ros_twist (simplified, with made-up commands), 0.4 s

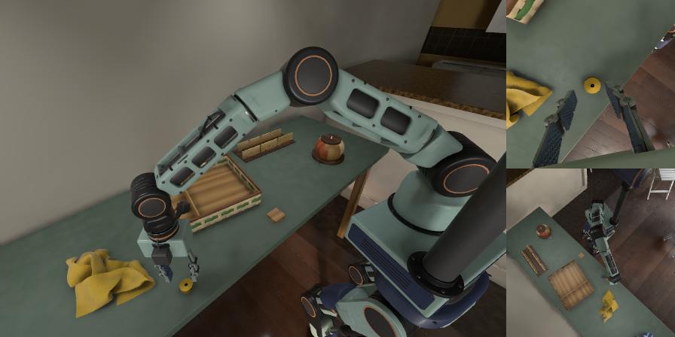R 236 574 74, 1 -1 -100, -44 -90 0, 55. Base. Camera -129 544 643, 72 -36 -60, -45 -89 -1

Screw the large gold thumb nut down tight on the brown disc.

twist: {linear: {x: -0.007, y: -0.004, z: -0.069}, angular: {x: 0.01, y: -0.01, z: -0.03}}
gripper: {position: 0.055}
cmd_vel: {linear: {x: 0.000, y: 0.000}, angular: {z: 0.000}}
